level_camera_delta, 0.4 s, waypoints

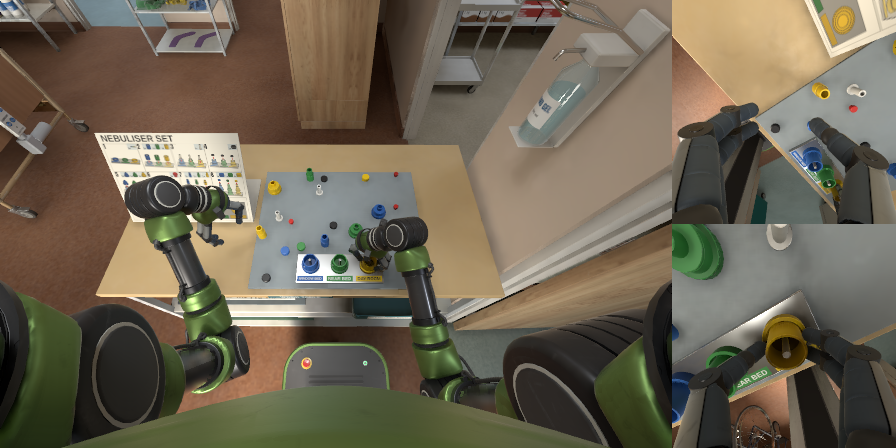R 99 754 302, 4 100 -2, 91 -4 -40, 38, tips 0 -27 145, 12 28 147, -12 28 147. L -293 634 346, 0 100 0, 64 0 77, 56, tips 0 37 145, 12 -36 147, -12 -36 147. Base. Head 0 60. Camera 1631, 0 87 50, 100 0 0

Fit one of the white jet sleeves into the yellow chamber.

R501493500500500500513t500492500i500506500m500505500 L500500500500500500501t500500500i500500500m500500500 B500500500 E500500
